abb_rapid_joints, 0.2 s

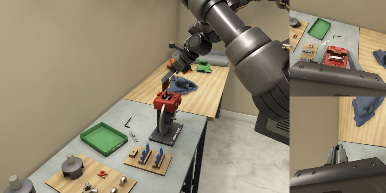R joints 130 25 -126 106 -50 -17 -132, 674 -198 411, 75 5 -66, -56 -47 -68, 11. L joints 128 -5 -124 112 -71 -7 42, 563 88 329, 61 23 -76, 36 -93 0, 63. Torso joints 794. Base. Camera -22 751 687, 66 -59 -46, -68 -74 -3
T_ROB_R: MoveAbsJ [129.6,25.4,-126.3,106.0,-49.7,-17.5,-132.1], vmax, fine, tool0;
T_ROB_R: g_MoveTo 10.5;
T_ROB_L: MoveAbsJ [127.7,-5.0,-124.0,111.7,-70.9,-7.3,41.7], vmax, fine, tool0;
T_ROB_L: g_MoveTo 63.4;
Set_torso [793.5];
Set_base [0.0,0.0,0.0];

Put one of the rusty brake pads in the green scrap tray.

T_ROB_R: MoveAbsJ [129.6,25.5,-126.3,106.0,-49.7,-17.5,-132.2], vmax, fine, tool0;
T_ROB_R: g_MoveTo 0.0;
T_ROB_L: MoveAbsJ [127.1,0.9,-126.3,109.6,-68.4,-10.1,32.8], vmax, fine, tool0;
T_ROB_L: g_MoveTo 53.4;
